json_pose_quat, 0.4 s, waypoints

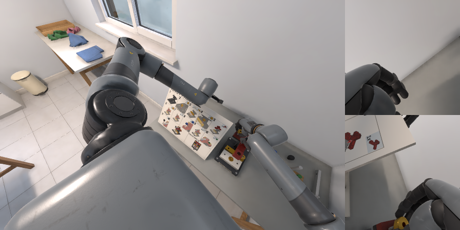R 585 40 942, 16 -6 -99, 60 80 4, 18, tips 18 28 123, 25 62 124, 6 64 124, -14 43 56. L 576 321 975, -7 18 -98, -94 -34 1, 35, tips 16 -21 124, 26 -72 125, 6 -73 125, -13 -40 67. Base. Head 50 55. Camera 97 56 1534, 37 44 -82, 77 -64 0
{"right": {"position": [0.585, 0.040, 0.942], "rotation": [0.085, 0.314, 0.946, -0.004], "gripper": 0.018, "thumb": [0.018, 0.028, 0.123], "index": [0.025, 0.062, 0.124], "middle": [0.006, 0.064, 0.124], "ring": [-0.014, 0.043, 0.056]}, "left": {"position": [0.576, 0.321, 0.975], "rotation": [0.052, -0.815, 0.571, 0.080], "gripper": 0.035, "thumb": [0.016, -0.021, 0.124], "index": [0.026, -0.072, 0.125], "middle": [0.006, -0.073, 0.125], "ring": [-0.013, -0.040, 0.067]}, "base": [0.000, 0.000, 0.000], "head": [0.877, 0.959]}

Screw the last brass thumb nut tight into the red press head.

{"right": {"position": [0.584, 0.041, 0.942], "rotation": [0.087, 0.314, 0.945, 0.000], "gripper": 0.004, "thumb": [0.018, 0.042, 0.119], "index": [0.025, 0.058, 0.123], "middle": [0.006, 0.055, 0.122], "ring": [-0.013, 0.043, 0.056]}, "left": {"position": [0.576, 0.321, 0.976], "gripper": 0.034, "thumb": [0.017, -0.022, 0.124]}}
